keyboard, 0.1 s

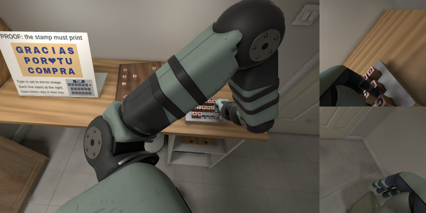R 471 378 -178, 0 100 0, 98 0 20, 81, tips 13 -10 103, 18 89 104, 3 90 105, -11 90 102. L 260 523 334, 0 100 7, -5 7 -100, 12, tips 12 -22 105, 13 -56 105, 5 -37 59, -8 -34 54. Base. Head 58 54. Camera 581, 0 81 58, 100 0 0

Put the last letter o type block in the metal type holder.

L> a1 r11
